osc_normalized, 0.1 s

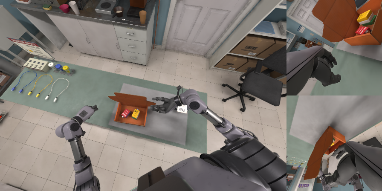R 343 -155 280, 48 88 6, -29 22 -93, 68, tips 15 5 124, 24 88 125, 5 88 125, -11 40 66, -27 38 59. L 506 260 139, 37 -1 -93, -43 88 -18, 32, tips 15 -23 124, 23 -71 125, 5 -70 125, -11 -40 66, -27 -38 60. Base. Camera 211 -23 869, 33 -15 -93, -41 -91 0

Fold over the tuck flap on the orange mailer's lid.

[-0.001, -0.003, -0.019, 0.045, 0.024, -0.051, -0.42, 0.000, 0.000, 0.000, 0.000, 0.000, 0.000, 0.000, 0.000, 0.000, 0.000, 0.000, 0.000, 0.000, 0.000, 0.000, -0.055, -0.108, -0.007, 0.026, -0.052, -0.178, 0.33, 0.000, 0.000, 0.000, 0.000, 0.000, 0.000, 0.000, 0.000, 0.000, 0.000, 0.000, 0.000, 0.000, 0.000, 0.000, 0.000, 0.000, 0.000]
